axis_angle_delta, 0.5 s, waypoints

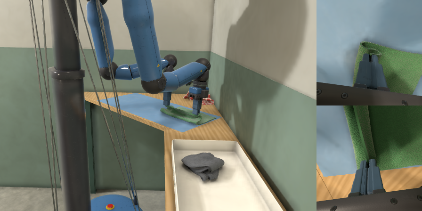R 453 -107 855, -10 -2 -99, 96 25 -10, 4. L 404 92 855, -10 -6 -99, 96 24 -11, 4. Base. Camera -309 -1081 1241, 47 84 -28, 87 -49 2

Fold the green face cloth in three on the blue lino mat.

right position: 1.2 0.3 -2.8; rotation: -0.31 0.95 0.00 5.1; gripper: 3.9
left position: 1.3 0.3 -2.8; rotation: 0.03 1.00 0.00 5.0; gripper: 4.0
base: 0.0 0.0 0.0
